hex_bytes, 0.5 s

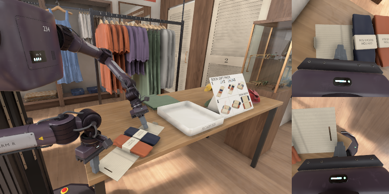R -187 450 415, 3 100 -7, -47 -5 -88, 0. L 7 448 722, 41 80 -44, -62 -11 -78, 0. Base. Camera 465, 1 34 94, 100 -2 0

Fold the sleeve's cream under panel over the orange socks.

7E47AA6AA83FC5A805FED807805805800800800FF1800800800
